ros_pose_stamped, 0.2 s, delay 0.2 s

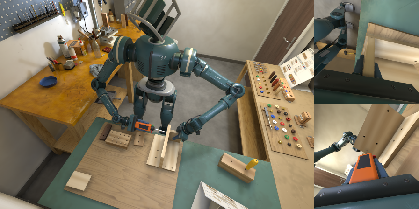R 347 37 106, 1 100 0, 66 -1 -75, 42. L 349 238 76, 1 -48 -88, 100 2 0, 18. Base. Camera 907 215 978, -66 -14 -74, -26 96 5
right_pose: {position: {x: 0.3474, y: 0.0365, z: 0.1060}, orientation: {x: -0.664, y: -0.245, z: -0.254, w: 0.659}}
right_gripper: {position: 0.0418}
left_pose: {position: {x: 0.3493, y: 0.2377, z: 0.0759}, orientation: {x: 0.680, y: 0.691, z: -0.172, w: 0.176}}
left_gripper: {position: 0.0177}
base: {forward: 0.0000, left: 0.0000, turn_left: 0.000}

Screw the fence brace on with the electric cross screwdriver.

right_pose: {position: {x: 0.3444, y: 0.0124, z: 0.1126}, orientation: {x: -0.666, y: -0.240, z: -0.240, w: 0.664}}
right_gripper: {position: 0.0318}
left_pose: {position: {x: 0.3452, y: 0.2251, z: 0.0728}, orientation: {x: 0.685, y: 0.682, z: -0.182, w: 0.178}}
left_gripper: {position: 0.0004}
base: {forward: 0.0001, left: 0.0002, turn_left: 0.000}
